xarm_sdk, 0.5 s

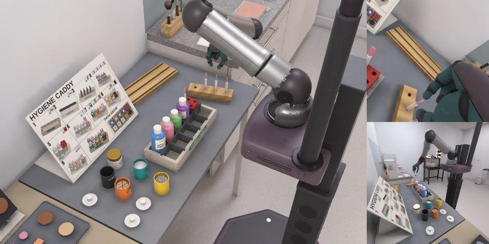R 435 -269 209, 8 0 -100, 100 5 8, 8, tips 15 31 124, 16 63 126, 7 43 73, -10 41 65, -22 40 58. Base. Camera -170 1067 1357, 35 -61 -71, -87 -49 0
arm.set_servo_cartesian([435.2, -269.0, 209.4, 175.7, 0.4, 92.6])
arm.set_gripper_position(67)
arm.move_thumb(14.7, 30.8, 124.2)
arm.move_index(15.5, 63.2, 125.8)
arm.move_middle(6.7, 43.5, 73.4)
arm.move_ring(-10.0, 40.9, 65.4)
arm.move_little(-21.6, 39.6, 58.2)
base.move(0.0, 0.0, 0.0)

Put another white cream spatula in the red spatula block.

arm.set_servo_cartesian([403.0, -326.9, 160.8, 175.8, 0.0, 98.0])
arm.set_gripper_position(72)
arm.move_thumb(14.6, 29.9, 124.3)
arm.move_index(14.8, 63.4, 125.7)
arm.move_middle(6.7, 43.5, 74.3)
arm.move_ring(-10.0, 39.9, 65.7)
arm.move_little(-21.2, 39.5, 59.6)
base.move(-0.1, -0.1, 0.0)
